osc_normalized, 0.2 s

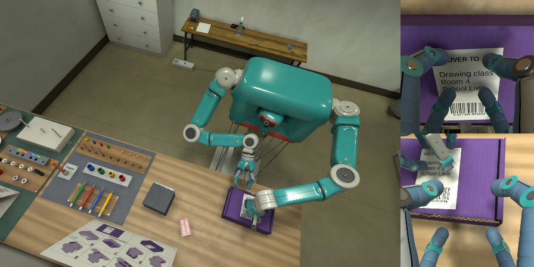R 414 -29 137, 73 18 -66, -38 -69 -61, 65, tips 0 -39 123, 39 0 123, 0 39 123, -39 0 123. L 518 44 94, 2 0 -100, 72 -70 2, 43, tips 0 29 124, 34 0 125, 0 -27 123, -26 0 123. Base. Camera 793 -191 1077, -51 -11 -85, -34 94 8

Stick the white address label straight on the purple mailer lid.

[0.055, -0.256, 0.071, 0.000, 0.000, 0.000, -0.05, 0.000, 0.000, 0.000, 0.000, 0.000, 0.000, 0.000, 0.000, 0.000, 0.000, 0.000, 0.000, -0.031, -0.006, -0.038, 0.000, 0.000, 0.000, 0.35, 0.000, 0.000, 0.000, -0.014, 0.000, -0.005, 0.000, 0.000, 0.000, 0.000, 0.000, 0.000, 0.000, 0.000, 0.000]
